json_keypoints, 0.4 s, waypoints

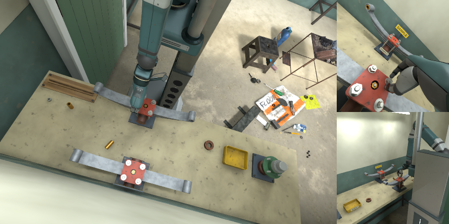R 65 444 145, 0 0 -100, 5 100 0, 10, tips 15 29 124, 15 64 125, 7 43 74. Base. Camera -1 741 866, -9 -41 -91, -95 -24 21
{"arm": {"points": [65.3, 443.9, 264.7, 64.6, 429.3, 144.7, 66.0, 458.9, 144.8], "thumb": [14.8, 28.9, 124.2], "index": [15.4, 63.8, 125.0], "middle": [6.7, 43.2, 73.9]}, "base": [0.0, 0.0, 0.000]}

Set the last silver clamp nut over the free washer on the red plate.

{"arm": {"points": [86.4, 443.4, 294.5, 84.9, 425.6, 174.5, 88.1, 461.4, 174.6], "thumb": [14.8, 24.9, 124.2], "index": [14.4, 68.8, 125.0]}}
